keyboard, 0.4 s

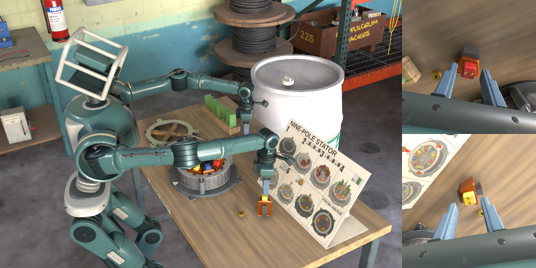R 183 1006 1229, 0 100 -1, -10 -1 -100, 39. L 152 1036 1666, 1 100 0, -12 0 -99, 39. Base. Camera 1130, -3 53 85, 100 5 0

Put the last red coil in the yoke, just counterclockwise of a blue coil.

L> f7
